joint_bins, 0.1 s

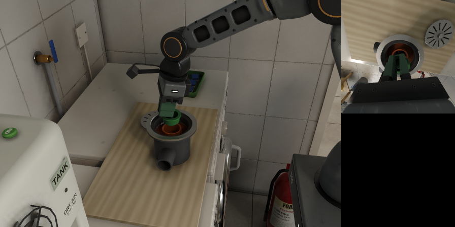R joints 13 18 103 9 49 143, 526 -81 1020, 21 8 -98, 33 -95 -1, 11. Torso joints 495. Base. Camera 359 606 1511, 18 -79 -58, -98 -19 -4

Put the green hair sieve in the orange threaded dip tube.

128 128 128 128 127 128 0 128 128 128 128
